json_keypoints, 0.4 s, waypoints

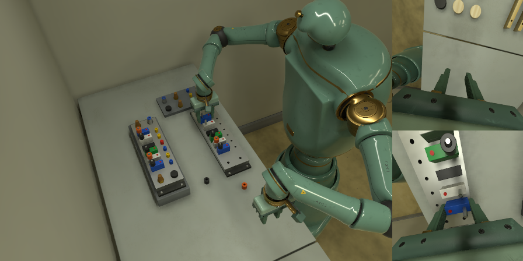R 456 -201 864, 0 0 -100, 99 11 0, 51. L 424 367 982, 0 0 -100, 99 11 0, 36. Camera 722 759 1920, -15 -64 -75, -96 28 -5
{"right": {"points": [455.3, -201.5, 984.3, 420.3, -205.3, 864.2, 490.8, -197.4, 864.4]}, "left": {"points": [424.4, 366.7, 1102.3, 452.2, 370.0, 982.3, 396.7, 363.7, 982.3]}}

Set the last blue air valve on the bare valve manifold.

{"right": {"points": [454.7, -201.2, 980.8, 424.6, -204.4, 860.8, 485.4, -197.6, 860.9]}, "left": {"points": [424.4, 366.7, 1102.4, 452.1, 370.0, 982.4, 396.6, 363.7, 982.4]}}
